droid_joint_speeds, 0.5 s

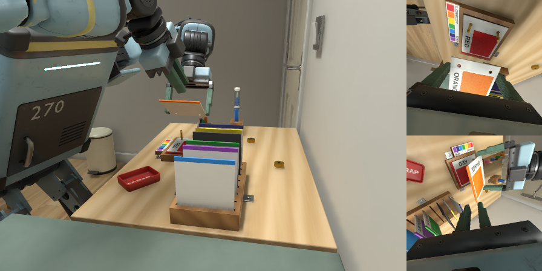R joints 136 28 -86 113 -79 58 -100, 448 42 220, 13 59 -80, -17 81 57, 17. L joints 146 64 -112 134 107 -51 -12, 402 156 128, 11 -54 -84, 97 23 -2, 103. Torso joints 358. Base. Camera 755 -526 320, -39 86 -33, 91 40 -2

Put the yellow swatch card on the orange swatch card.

[0.14, -0.35, -0.27, -0.45, -0.05, 0.43, -0.28, 0.84, 0.04, -0.46, -0.11, -0.12, -0.16, -0.42, 0.34, 0.15, -0.001, 0.000, 0.000, 0.000]
